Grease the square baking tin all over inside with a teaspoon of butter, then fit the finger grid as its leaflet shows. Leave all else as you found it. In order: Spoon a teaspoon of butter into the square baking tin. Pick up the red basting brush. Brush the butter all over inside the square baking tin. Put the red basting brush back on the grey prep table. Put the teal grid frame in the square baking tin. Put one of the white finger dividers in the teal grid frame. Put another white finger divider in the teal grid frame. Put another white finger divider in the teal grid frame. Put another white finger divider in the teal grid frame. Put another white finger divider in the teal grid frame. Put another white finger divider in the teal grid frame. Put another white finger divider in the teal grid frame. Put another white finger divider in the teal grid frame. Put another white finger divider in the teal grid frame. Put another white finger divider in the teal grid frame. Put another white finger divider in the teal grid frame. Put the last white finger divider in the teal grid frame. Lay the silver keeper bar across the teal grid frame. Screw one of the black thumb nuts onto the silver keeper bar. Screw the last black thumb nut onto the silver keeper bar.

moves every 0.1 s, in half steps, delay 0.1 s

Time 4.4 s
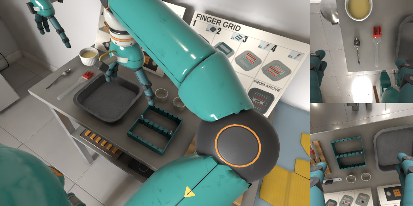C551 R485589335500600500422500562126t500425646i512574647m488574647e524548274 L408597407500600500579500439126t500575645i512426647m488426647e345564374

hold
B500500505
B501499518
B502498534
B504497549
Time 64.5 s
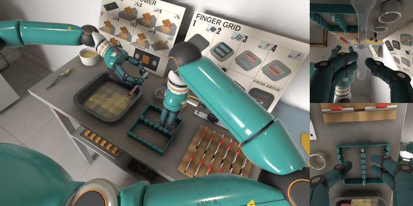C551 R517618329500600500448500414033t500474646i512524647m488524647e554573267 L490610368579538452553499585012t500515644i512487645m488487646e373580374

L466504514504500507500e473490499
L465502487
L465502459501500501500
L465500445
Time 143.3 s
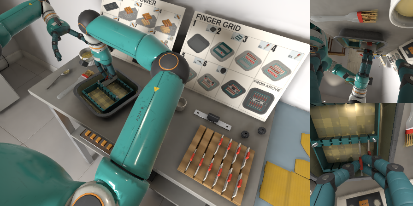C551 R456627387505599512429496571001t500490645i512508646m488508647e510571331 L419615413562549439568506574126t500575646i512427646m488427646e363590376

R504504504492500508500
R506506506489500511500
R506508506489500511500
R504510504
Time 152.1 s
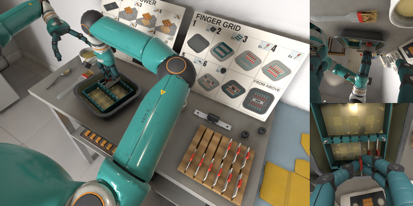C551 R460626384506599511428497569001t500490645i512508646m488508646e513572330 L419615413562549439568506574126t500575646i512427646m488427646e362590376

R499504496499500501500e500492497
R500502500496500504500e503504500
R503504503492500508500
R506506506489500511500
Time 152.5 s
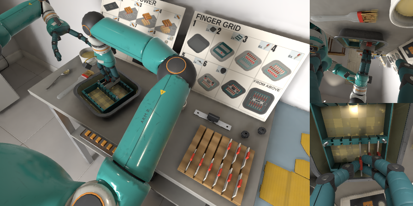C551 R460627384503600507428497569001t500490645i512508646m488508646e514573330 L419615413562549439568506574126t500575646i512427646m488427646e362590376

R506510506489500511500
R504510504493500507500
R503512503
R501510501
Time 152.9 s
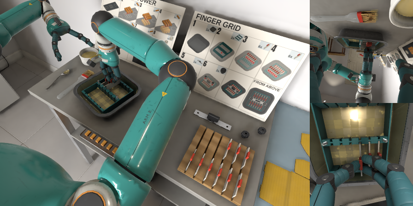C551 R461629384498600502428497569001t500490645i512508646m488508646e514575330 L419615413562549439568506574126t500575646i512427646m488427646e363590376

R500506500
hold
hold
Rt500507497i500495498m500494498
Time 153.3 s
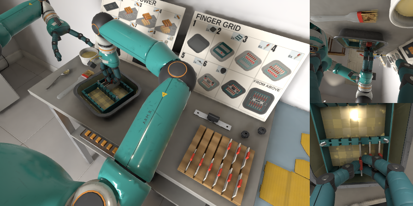C551 R461630384498600502428497569001t500490645i512508646m488508646e515576331 L419615413562549439568506574126t500575646i512427646m488427646e363590376

R500498500t500502499i500498499m500498499
Rt500499500i500501500m500501500
R500496500t500498500i500502500m500502500
Rt500497500i500503500m500503500
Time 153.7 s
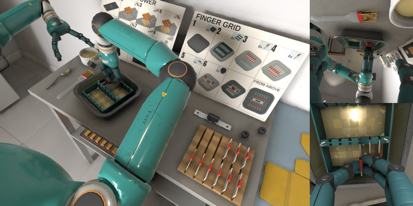C551 R461630384498600502428497569004t500488645i512509646m488509647e515576331 L419615413562549439568506574126t500575646i512427646m488427646e363590376

R500494500t500497500i500504500m500504500
R500478500m500504500
R507464496
R531468480500498500500
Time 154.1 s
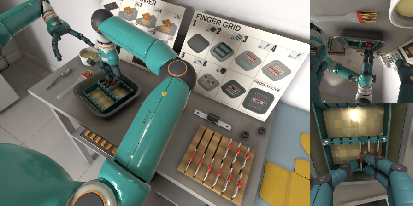C551 R461627384498600502428497569010t500485645i512513646m488513647e514575330 L419615413562549439568506574126t500575646i512427646m488427646e363590376

R558480462500496500500i500501500e552484462
R585492443499494499500t500499500
R600498434499494499500
R608502429499494499500
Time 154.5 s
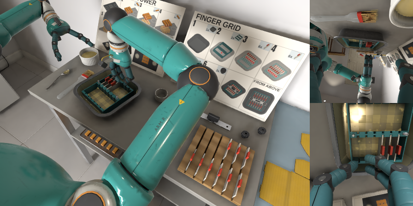C551 R475623375498600502425497567012t500485645i512514646m488514647e525572322 L419615413562549439568506574126t500575646i512427646m488427646e362590376

R609504428499494499500e581504408
R606504428497494500500e571500401
R606504428497494500500
R608504429499494499500
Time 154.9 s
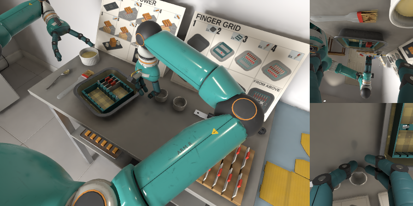C551 R502624357498600501422498563013t500484645i512514646m488514647e546574296 L419615413562549439568506574126t500575646i512427646m488427646e362590376

R608504429499494499500
R608502429499494499500
R608502429499494499500
R608504429499492499500
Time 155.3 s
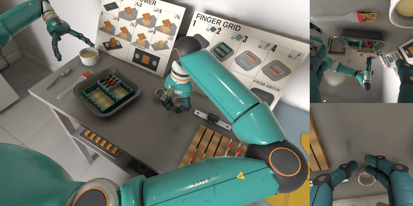C551 R523624343499600501420498560013t500484645i512514646m488514647e553575278 L419615413562549439568506574126t500575646i512427646m488427646e362590376

R606504431499492499500
R608502429500494497500
R606502431500494497500
R602504432499494499500
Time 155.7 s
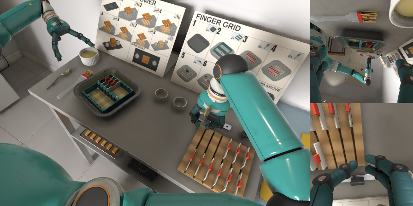C551 R546625327499600501417499555013t500484645i512514646m488514647e555576256 L419615413562549439568506574126t500575646i512427646m488427646e362590376

R592504439499496499500
R569502453499496499500e493504462
R544500470
R521500487
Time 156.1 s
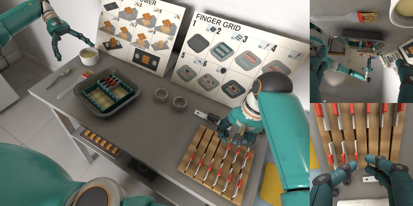C551 R564625315499600500415499552013t500484645i512514646m488514647e553576243 L419615413562549439568506574126t500575646i512427646m488427646e362590376

hold
hold
hold
R499516504
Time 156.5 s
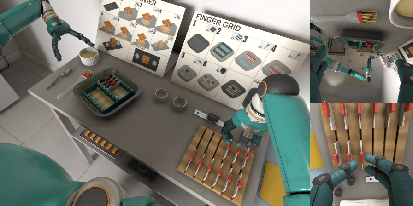C551 R565625314500600500415500552013t500484645i512514646m488514647e552576241 L419615413562549439568506574126t500575646i512427646m488427646e362590376

R497532506
R497536503
R499530501t500503500i500496500m500495500
R501518499t500504500
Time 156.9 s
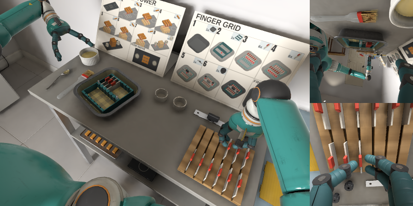C551 R565632315500600500415500552013t500484645i512514646m488514647e552576242 L419615413562549439568506574126t500575646i512427646m488427646e362590376

R501508499t500504500i500496500m500495500
R501500499t500504500i500495500m500494499
Rt500504500m500494500
Rt500499500i500495500m500499500
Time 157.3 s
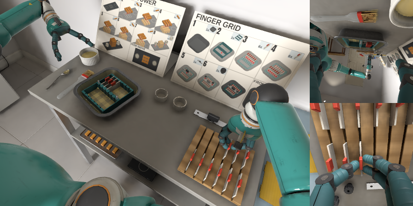C551 R565633315500600500415500552004t500488645i512510647m488509647e552576241 L419615413562549439568506573126t500575646i512427646m488427646e362590376

Rt500502499i500499499m500498499
Rt500507497i500496498m500495497
Rt500512495i500495497m500492496
R500496500i500493497
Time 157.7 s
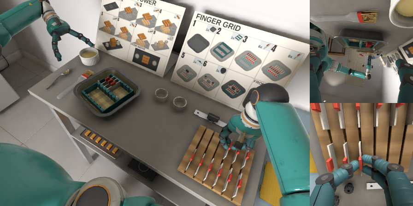C551 R565633315500600500415500552002t500489645i512508646m488508647e552576241 L419615413562549439568506574126t500575646i512427646m488427646e362590376

R500478500t500511495m500492496
R497460503
R473454516
R445456532t500510496
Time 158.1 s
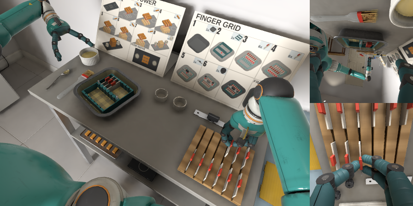C551 R563626316500600500415500552001t500490645i512508646m488508646e553576243 L419615413562549439568506573126t500575646i512427646m488427646e362590376

R418458551
R398464562
R390474568501502499500
R388484569503504500500
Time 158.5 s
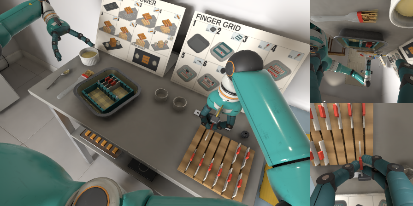C551 R545619327501600500415500553001t500490645i512508646m488508646e554575252 L419615413562549439568506573126t500575646i512427646m488427646e362590376

R387492571503508500500e496488595
R388498572503510500500e489486599
R388500572506508500500
R388504572506508500500
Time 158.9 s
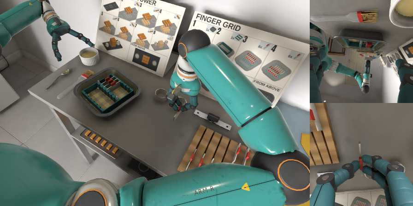C551 R521617343502600502418500557001t500490645i512508646m488508646e554573273 L419615413562549439568506573126t500575646i512427646m488427646e363590376

R388502572504510499500
R388502572504510499500e450490609
R388502572506510500500e442488600
R388500572507508499500e429488599
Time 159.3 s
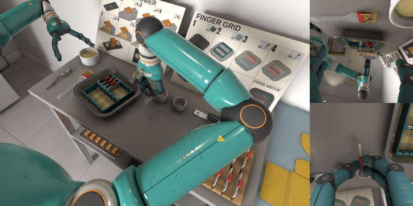C551 R496618359503600506422499563001t500490645i512508646m488508646e545572298 L419615413562549439568506573126t500575646i512427646m488427646e362590376

R388500572507508499500e419490595
R390502571506508500500e414492586
R402506564506508500500e418494571
R422512549504506499500
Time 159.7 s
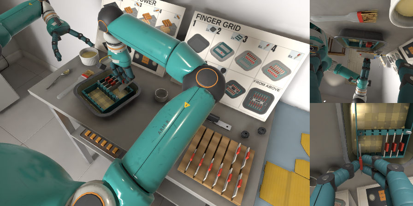C551 R472618375505599509426497568001t500490645i512508646m488508646e527570319 L419615413562549439568506573126t500575646i512427646m488427646e362590376

R455524528503504500500
R483534511
R499524501
hold
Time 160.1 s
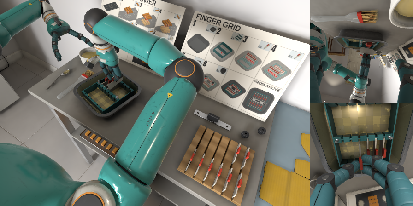C551 R464624380506599510428497570001t500490645i512508646m488508646e518571327 L419615413562549439568506573126t500575646i512427646m488427646e362590376

hold
hold
R501508501
R503514503
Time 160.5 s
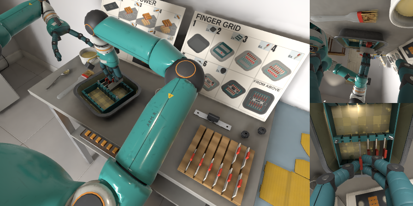C551 R464624380505599511428496569001t500490645i512508646m488508646e518572327 L419615413562549439568506574126t500575646i512427646m488427646e362590376

R501516501500502500500
R500512500
R497506497
R496504496499500501500
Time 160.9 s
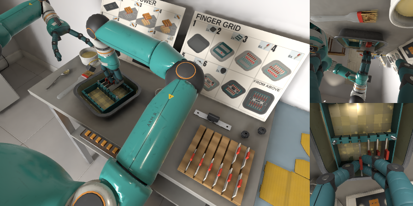C551 R464627381505599511429496570001t500490645i512508646m488508646e518573327 L419615413562549439568506574126t500575646i512427646m488427646e362590376

R499504499496500504500
R504504504492500508500
R506506506489500511500
R506508506489500511500
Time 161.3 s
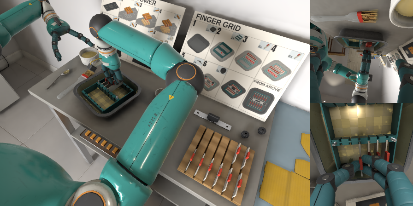C551 R464628381501600506429496570001t500490645i512508646m488508646e519575328 L419615413562549439568506574126t500575646i512427646m488427646e362590376

R504510504493500507500
R503512503
R500510503
R500508500
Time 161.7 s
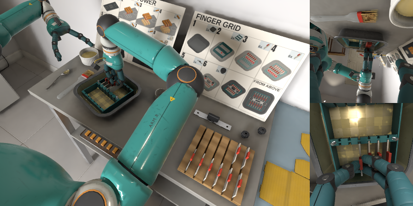C551 R464630381497600502429496571001t500490645i512508646m488508646e519577328 L419615413562549439568506574126t500575646i512427646m488427646e362590376

hold
hold
hold
Rt500505498i500496498m500496498
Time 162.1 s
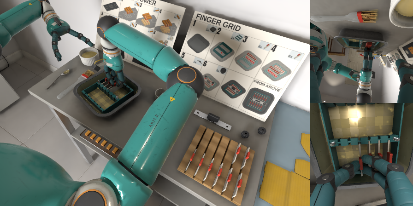C551 R464631381497600502429496570001t500490645i512508646m488508646e520578328 L419615413562549439568506574126t500575646i512427646m488427646e362590376

R500498500t500499500i500499500m500499500
R500496500t500498500i500502500m500501500
Rt500497500i500503500m500503500
R500498500t500497500i500504500m500504500
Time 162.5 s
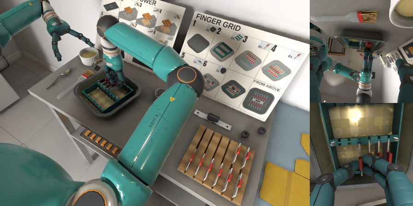C551 R464630381497600502429496571004t500488645i512509647m488509647e520578328 L419615413562549439568506574126t500575646i512427646m488427646e362590376

R500494500t500497500i500504500m500504500
R500478500i500504500m500504500
R507464496500498500500t500499500i500502500
R531466480e524476476
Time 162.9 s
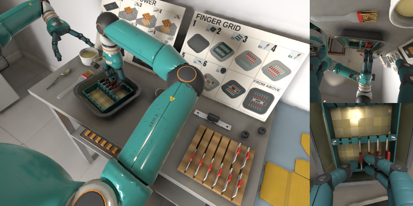C551 R465627381497600502429496570012t500485645i512514646m488513647e519577328 L419615413562549439568506574126t500575646i512427646m488427646e362590376

R562478460499496499500
R588492443499494499500
R603502434499494499500
R610502429500494500500
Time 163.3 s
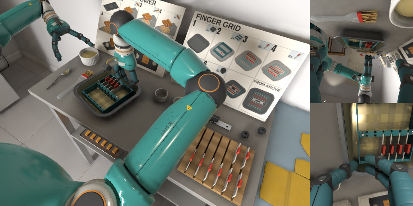C551 R480623371497600502427497568012t500485645i512514646m488514647e530574319 L419615413562549439568506574126t500575646i512427646m488427646e363590376

R610502427499492499500e575502400
R609504428499492499500e564498394
R609504428499494499500
R610502429499494499500
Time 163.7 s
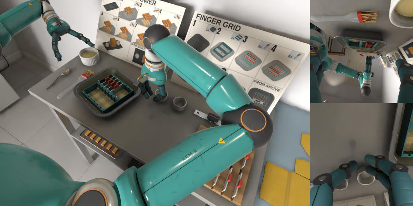C551 R504624355498600502423497564012t500485645i512514646m488514647e546575297 L419615413562549439568506574126t500575646i512427646m488427646e362590376

R610502429499494499500
R610504429499494499500
R610504429499492499500
R610502429499492499500
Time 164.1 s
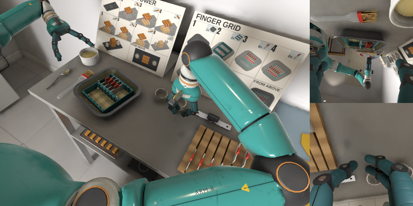C551 R531625338498600501419498559012t500485645i512514646m488514647e555576267 L419615413562549439568506574126t500575646i512427646m488427646e362590376

R608502429497494497500
R608502429499494496500
R609504431500494497500
R605504432499494499500
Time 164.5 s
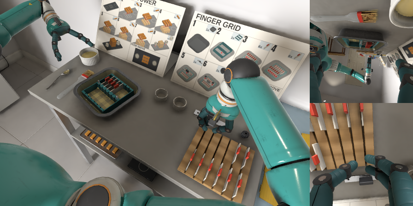C551 R552625324499600500417499556012t500485645i512514646m488514647e554576252 L419615413562549439568506574126t500575646i512427646m488427646e362590376

R596502438499494499500e490504453
R571502455500494497500
R545502472
R523500486
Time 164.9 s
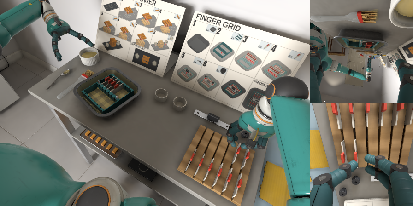C551 R570626312500600500415500552012t500485645i512514646m488514647e552576240 L419615413562549439568506574126t500575646i512427646m488427646e362590376

hold
R500500500
hold
R500502500
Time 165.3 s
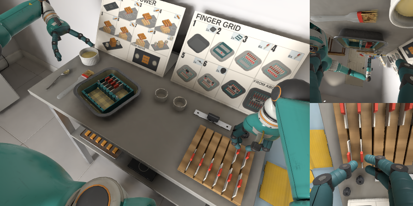C551 R572626311500600500415500552012t500485645i512514646m488514647e552576239 L419615413562549439568506574126t500575646i512427646m488427646e362590376

R499516501
R496532501
R496536501
R499530501t500504500i500496500m500496500
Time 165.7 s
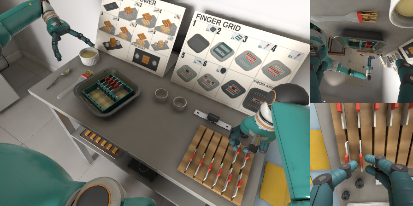C551 R571630311500600500415500552012t500485645i512514646m488514647e551576239 L419615413562549439568506574126t500575646i512427646m488427646e362590376

R500518500t500505500m500495500
R501506499i500495500
Rt500505500i500495500m500495500
Rt500505500i500495500m500495500
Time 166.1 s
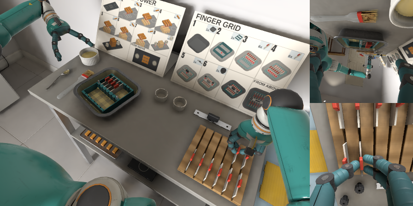C551 R572633311500600500415500552004t500489646i512510647m488510647e551576239 L419615413562549439568506574126t500575646i512427646m488427646e362590376

Rt500501500i500499500m500499500
Rt500504497i500497498m500497498
Rt500508496i500494497m500494497
Rt500511494i500492496m500492496
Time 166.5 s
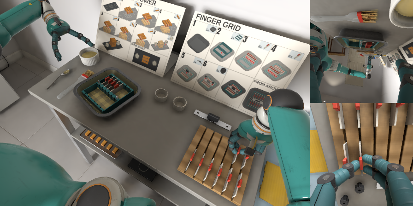C551 R572633311500600500415500552003t500489646i512509647m488509647e551576239 L419615413562549439568506574126t500575646i512427646m488427646e362590376

R500496500
R500478500i500492497m500492497
R497458503t500510496
R472452517
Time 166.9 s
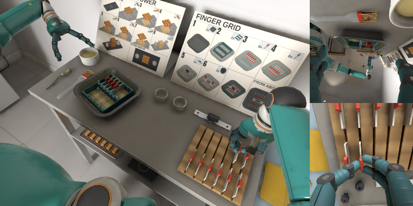C551 R572630311500600500415500552001t500491645i512509646m488509646e551576239 L419615413562549439568506573126t500575646i512427646m488427646e362590376

R442454535
R415458551
R397464564
R388474569500502500500
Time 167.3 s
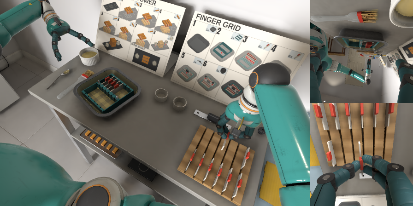C551 R557620319501600500415500552001t500491645i512509646m488509647e553575244 L419615413562549439568506573126t500575646i512427646m488427646e362590376

R387484571503504500500
R384494571504508501500e503496591
R385500572504510501500e497494596
R385500572504508499500e490494603
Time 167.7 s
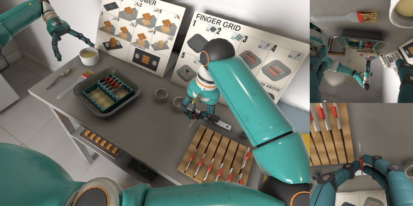C551 R532617335501600502417500556001t500491645i512509646m488509647e555575262 L419615413562549439568506573126t500575646i512427646m488427646e362590376

R385502572504508499500e480494610
R385502572506510500500e470494612
R387502573506510500500e459492612
R387500573506510500500
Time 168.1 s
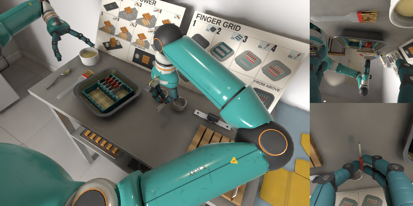C551 R507618351503600505421499561001t500491645i512509646m488509647e551574287 L419615413562549439568506573126t500575646i512427646m488427646e363590376

R385500572506508500500
R385502572506508500500
R388502569504510499500e418490593
R401506562504508499500e418492579
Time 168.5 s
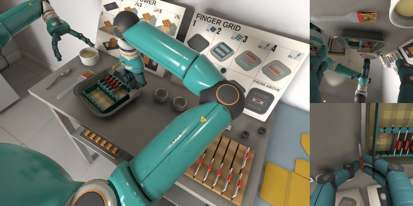C551 R482618368504600508425498567001t500491645i512509646m488509647e537573311 L419615413562549439568506573126t500575646i512427646m488427646e362590376

R418510551506506500500e431500561
R452524531e462504533
R483532511503502500500e490512513
R499524501e503512503
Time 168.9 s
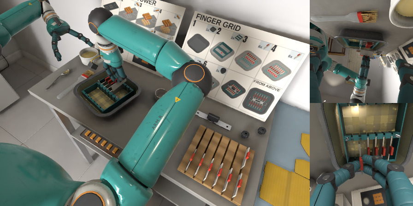C551 R467622377506599510428497570001t500491645i512509646m488509647e522572324 L419615413562549439568506573126t500575646i512427646m488427646e362590376

hold
hold
hold
R503508500503500503500
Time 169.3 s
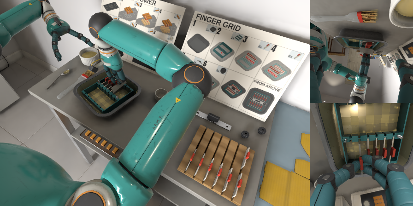C551 R467624377506599511429497570001t500491645i512509646m488509647e522573325 L419615413562549439568506574126t500575646i512427646m488427646e363590376

R503514500504500504500
R501514499503502503500
R500512500
R497508497
